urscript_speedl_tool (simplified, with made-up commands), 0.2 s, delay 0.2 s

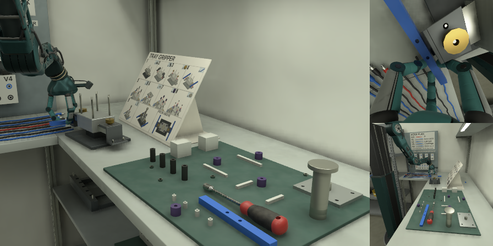R -422 316 1237, 2 100 -2, -33 -1 -94, 23, tips 0 -18 150, 18 10 151, -18 10 151. Base. Camera 361, 0 26 97, 100 0 0

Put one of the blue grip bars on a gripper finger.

speedl(in_tool([0.001, 0.004, 0.012, 0.00, 0.00, 0.00]), a=5)
rq_move(242)
set_thumb([0.000, 0.000, 0.000])
set_index([0.000, 0.000, 0.000])
set_middle([0.000, 0.000, 0.000])
set_base([0.000, 0.000, 0.00])
